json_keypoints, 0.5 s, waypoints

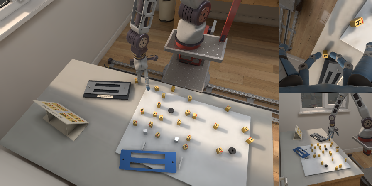R 637 -173 51, -1 0 -100, 86 51 -1, 126, tips 18 -98 131, 18 104 128, -18 20 146, -18 -20 146. Camera 1184 109 758, -50 -29 -82, -39 92 -8
{"arm": {"points": [638.0, -173.4, 171.1, 574.0, -210.2, 51.5, 700.0, -136.1, 50.6], "thumb": [18.4, -98.3, 130.6], "index": [18.4, 103.5, 128.0], "middle": [-18.4, 19.9, 146.4], "ring": [-18.4, -19.9, 146.4]}}

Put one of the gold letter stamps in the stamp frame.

{"arm": {"points": [643.7, -185.7, 177.1, 579.9, -223.8, 57.8, 705.0, -148.4, 56.3], "index": [18.4, 103.5, 128.6], "middle": [-18.4, 19.7, 146.3], "ring": [-18.4, -19.7, 146.3]}}
